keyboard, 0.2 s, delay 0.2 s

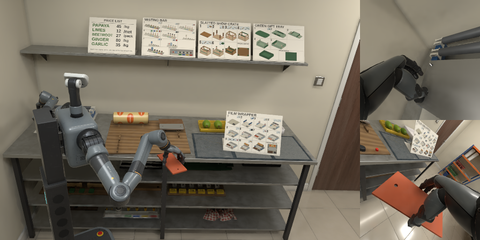R 6 931 1377, 0 100 -1, 87 1 50, 84, tips 17 -3 124, 28 97 125, 6 98 125, -17 98 122. L -1061 1031 2145, -5 100 4, 74 7 -67, 35, tips 19 -23 123, 26 -74 125, 6 -75 125, -13 -40 66. Base. Camera 1131, 2 43 90, 100 -6 0

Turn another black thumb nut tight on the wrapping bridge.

R> x15 L> a10 s11 z6 thumb -1 1 0
